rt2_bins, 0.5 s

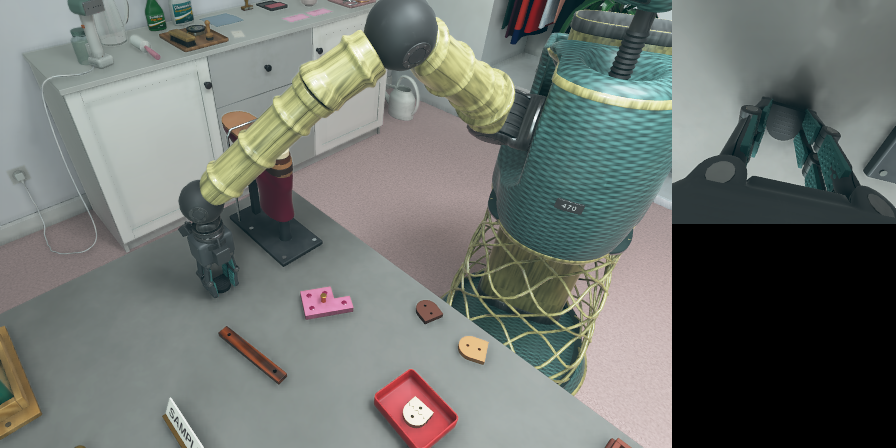R 686 -656 21, 0 -1 -100, -94 33 0, 41. Camera 1185 -94 804, -67 -35 -65, -47 88 1

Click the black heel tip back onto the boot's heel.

0 124 129 204 128 128 128 252
